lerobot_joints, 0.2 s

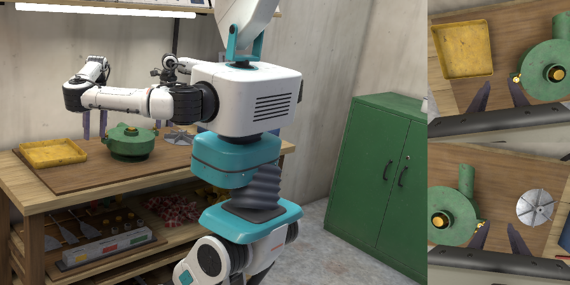R joints 83 24 -80 78 -97 96 58, 533 -118 118, 0 0 -100, -8 -100 0, 50. L joints 83 33 -78 78 -98 96 40, 548 197 120, 1 0 -100, -9 -100 0, 50. Torso joints 314. Base. Camera -802 1047 708, 63 -70 -34, -71 -70 12
{"right_j1.pos": 83.3, "right_j2.pos": 23.6, "right_j3.pos": -79.8, "right_j4.pos": 78.0, "right_j5.pos": -97.3, "right_j6.pos": 96.1, "right_j7.pos": 58.1, "right_grip.pos": 39, "left_j1.pos": 82.6, "left_j2.pos": 32.8, "left_j3.pos": -78.2, "left_j4.pos": 78.4, "left_j5.pos": -97.8, "left_j6.pos": 96.0, "left_j7.pos": 39.6, "left_grip.pos": 39, "t1.pos": 313.9, "forward.pos": 0.0, "left.pos": 0.0, "turn_left.pos": 0.0}

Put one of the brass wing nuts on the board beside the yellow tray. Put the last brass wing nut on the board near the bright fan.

{"right_j1.pos": 84.0, "right_j2.pos": 19.4, "right_j3.pos": -80.2, "right_j4.pos": 71.2, "right_j5.pos": -97.9, "right_j6.pos": 95.6, "right_j7.pos": 55.5, "right_grip.pos": 39, "left_j1.pos": 82.1, "left_j2.pos": 33.6, "left_j3.pos": -78.0, "left_j4.pos": 83.4, "left_j5.pos": -97.4, "left_j6.pos": 96.6, "left_j7.pos": 43.7, "left_grip.pos": 39, "t1.pos": 313.9, "forward.pos": -0.2, "left.pos": 0.0, "turn_left.pos": 0.0}
